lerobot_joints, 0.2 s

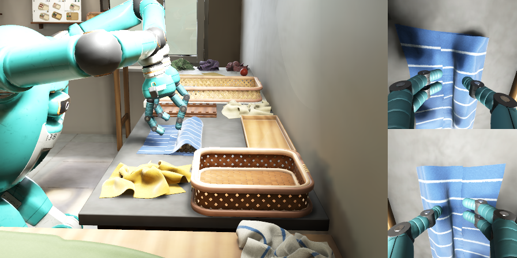R joints 123 60 -77 118 87 -87 -94, 491 -89 59, 25 0 -97, -97 0 -25, 32, tips 0 -25 145, 12 24 147, -12 25 147. L joints 145 56 -102 115 -84 69 87, 491 59 60, 24 -1 -97, 97 -1 24, 32, tips 0 24 145, 12 -24 146, -12 -24 146. Torso joints 329. Base. Camera 609 -1269 391, -4 96 -27, 100 4 0
{"right_j1.pos": 123.3, "right_j2.pos": 60.5, "right_j3.pos": -76.9, "right_j4.pos": 118.3, "right_j5.pos": 86.6, "right_j6.pos": -86.7, "right_j7.pos": -93.8, "right_grip.pos": 25, "right_thumb_x.pos": 0.0, "right_thumb_y.pos": -24.6, "right_thumb_z.pos": 145.0, "right_index_x.pos": 11.5, "right_index_y.pos": 24.3, "right_index_z.pos": 146.5, "right_middle_x.pos": -11.5, "right_middle_y.pos": 24.6, "right_middle_z.pos": 146.5, "left_j1.pos": 144.5, "left_j2.pos": 55.8, "left_j3.pos": -102.3, "left_j4.pos": 115.3, "left_j5.pos": -83.9, "left_j6.pos": 68.7, "left_j7.pos": 86.8, "left_grip.pos": 25, "left_thumb_x.pos": 0.0, "left_thumb_y.pos": 24.5, "left_thumb_z.pos": 145.2, "left_index_x.pos": 11.5, "left_index_y.pos": -23.9, "left_index_z.pos": 146.4, "left_middle_x.pos": -11.5, "left_middle_y.pos": -24.4, "left_middle_z.pos": 146.1, "t1.pos": 329.4, "forward.pos": 0.0, "left.pos": 0.0, "turn_left.pos": 0.0}

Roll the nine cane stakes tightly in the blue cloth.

{"right_j1.pos": 122.8, "right_j2.pos": 60.0, "right_j3.pos": -76.2, "right_j4.pos": 117.5, "right_j5.pos": 90.9, "right_j6.pos": -87.7, "right_j7.pos": -94.5, "right_grip.pos": 23, "right_thumb_x.pos": 0.0, "right_thumb_y.pos": -23.6, "right_thumb_z.pos": 145.0, "right_index_x.pos": 11.5, "right_index_y.pos": 22.4, "right_index_z.pos": 146.5, "right_middle_x.pos": -11.5, "right_middle_y.pos": 22.6, "right_middle_z.pos": 146.5, "left_j1.pos": 143.7, "left_j2.pos": 55.7, "left_j3.pos": -101.4, "left_j4.pos": 115.2, "left_j5.pos": -80.1, "left_j6.pos": 69.8, "left_j7.pos": 85.4, "left_grip.pos": 23, "left_thumb_x.pos": 0.0, "left_thumb_y.pos": 23.4, "left_thumb_z.pos": 145.2, "left_index_x.pos": 11.5, "left_index_y.pos": -23.3, "left_index_z.pos": 146.4, "left_middle_x.pos": -11.5, "left_middle_y.pos": -22.4, "left_middle_z.pos": 146.1, "t1.pos": 329.3, "forward.pos": 0.0, "left.pos": 0.1, "turn_left.pos": 0.0}
